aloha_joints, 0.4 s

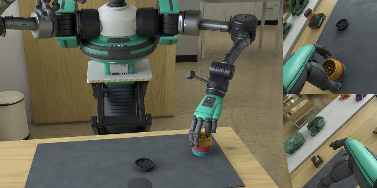R joints 109 59 -51 124 -109 95 -46, 491 -150 456, 55 65 -52, 65 -73 -22, 96, tips 15 -12 123, 24 105 124, 6 106 125, -10 40 66, -22 39 60. L joints 99 68 -103 103 89 -41 -3, 548 245 51, -1 1 -100, -79 61 1, 80, tips 16 1 124, 24 -94 125, 6 -94 125, -10 -41 65, -22 -40 58. Torso joints 201. Camera 1527 -17 590, -93 7 -36, 8 100 -1
[1.732, 1.180, -1.790, 1.791, 1.545, -0.709, -0.054, 0.83, 0.016, 0.001, 0.124, 0.024, -0.094, 0.125, 0.006, -0.094, 0.125, -0.010, -0.041, 0.065, -0.022, -0.040, 0.058, 1.899, 1.026, -0.899, 2.170, -1.896, 1.655, -0.811, 1.00, 0.015, -0.012, 0.123, 0.024, 0.105, 0.124, 0.006, 0.106, 0.125, -0.010, 0.040, 0.066, -0.022, 0.039, 0.060, 0.201]

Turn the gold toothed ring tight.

[1.714, 1.136, -1.777, 1.960, 0.888, -0.993, 1.101, 0.83, 0.016, 0.001, 0.124, 0.024, -0.094, 0.125, 0.006, -0.094, 0.125, -0.010, -0.041, 0.065, -0.021, -0.040, 0.059, 1.899, 1.026, -0.899, 2.170, -1.896, 1.654, -0.811, 1.00, 0.015, -0.012, 0.123, 0.024, 0.105, 0.124, 0.005, 0.106, 0.125, -0.010, 0.040, 0.066, -0.021, 0.039, 0.060, 0.201]
